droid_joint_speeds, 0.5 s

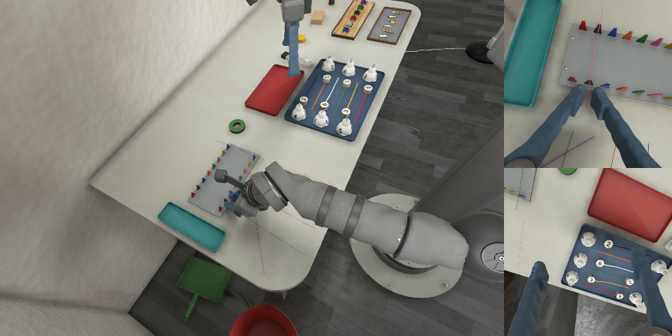R joints 86 56 -76 102 134 -126 97, 521 -320 240, 0 0 -100, -13 -99 0, 124. L joints 60 5 -60 50 67 -62 17, 759 -21 32, 46 -35 -81, -60 -80 0, 10. Camera 676 312 688, 1 -55 -84, -98 16 -12

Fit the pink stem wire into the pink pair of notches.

[0.00, 0.00, 0.00, 0.00, 0.00, 0.00, 0.00, 0.00, 0.00, -0.01, -0.01, 0.00, -0.01, -0.01, 0.01, 1.00]
